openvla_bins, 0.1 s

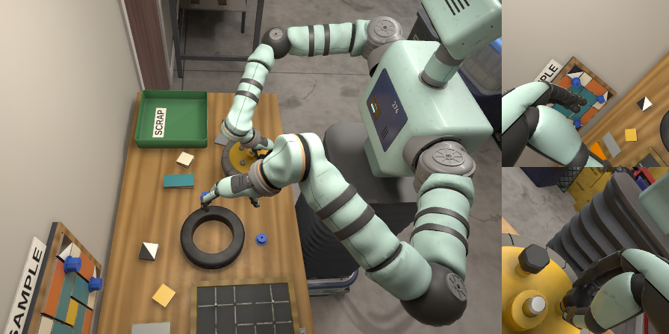R 39 -33 1106, -8 56 82, 99 -4 13, 20, tips 14 22 104, 21 55 105, 6 56 105. L -38 75 657, -8 56 83, 99 -1 11, 81, tips 13 10 103, 20 -89 104, 5 -89 105. Base. Camera 1898, 9 -56 -83

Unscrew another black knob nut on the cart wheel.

128 128 128 132 104 93 17 128 128 128 128 128 128 128 128 128 128 128 128 128 128 128 255 128 128 128 128 128 128 128 128 128 128 128 128
